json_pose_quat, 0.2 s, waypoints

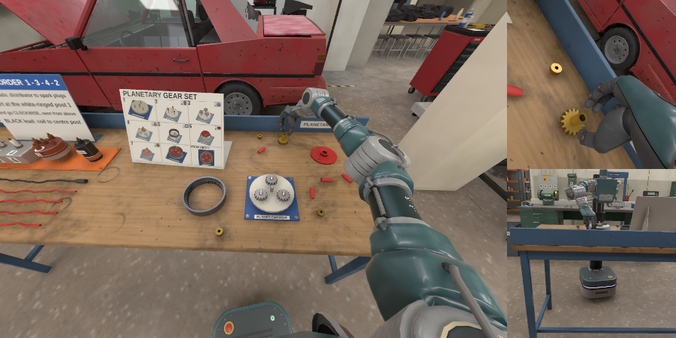R 768 -278 914, 0 1 -100, 94 33 0, 35, tips 15 22 124, 24 72 125, 6 72 125, -10 40 66, -21 39 60. Base. Head -9 48. Camera 132 -18 1390, 66 -11 -74, -16 -99 0
{"arm": {"position": [0.768, -0.278, 0.914], "rotation": [0.002, -0.579, -0.815, -0.003], "gripper": 0.035, "thumb": [0.015, 0.022, 0.124], "index": [0.024, 0.072, 0.125], "middle": [0.006, 0.072, 0.125], "ring": [-0.010, 0.040, 0.066], "little": [-0.021, 0.039, 0.060]}, "base": [0.000, 0.000, 0.000], "head": [-0.165, 0.837]}

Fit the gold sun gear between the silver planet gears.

{"arm": {"position": [0.774, -0.274, 0.894], "rotation": [0.001, -0.575, -0.818, -0.006], "gripper": 0.031, "thumb": [0.015, 0.025, 0.124], "index": [0.024, 0.070, 0.125], "middle": [0.006, 0.070, 0.125], "little": [-0.021, 0.038, 0.059]}}
